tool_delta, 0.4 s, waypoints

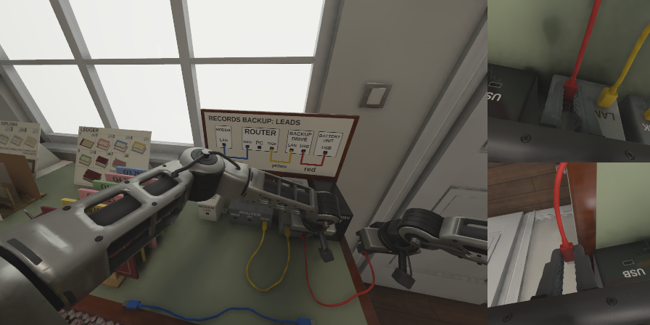R 366 470 293, 5 93 36, -99 0 13, 15. L 198 470 351, 7 92 38, -98 0 18, 15. Base. Camera 521, 0 50 87, 100 0 0

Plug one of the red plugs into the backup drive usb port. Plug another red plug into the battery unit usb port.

R500500501500500500485 L497502501500496499485 B500500500
